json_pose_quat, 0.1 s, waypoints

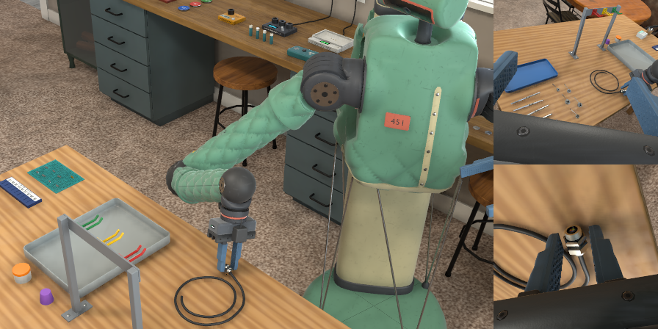R 526 -446 820, 33 -6 -94, -59 76 -26, 28. L 731 44 1253, 25 -93 -26, -96 -26 0, 110. Camera 1790 -260 1978, -82 -9 -56, -13 99 2
{"right": {"position": [0.526, -0.446, 0.820], "rotation": [0.150, -0.333, 0.927, -0.086], "gripper": 0.028}, "left": {"position": [0.731, 0.044, 1.253], "rotation": [0.371, 0.630, -0.481, 0.484], "gripper": 0.110}}

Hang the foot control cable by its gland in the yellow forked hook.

{"right": {"position": [0.526, -0.445, 0.820], "rotation": [0.152, -0.333, 0.927, -0.087], "gripper": 0.000}, "left": {"position": [0.730, 0.044, 1.254], "rotation": [0.370, 0.630, -0.481, 0.484]}}
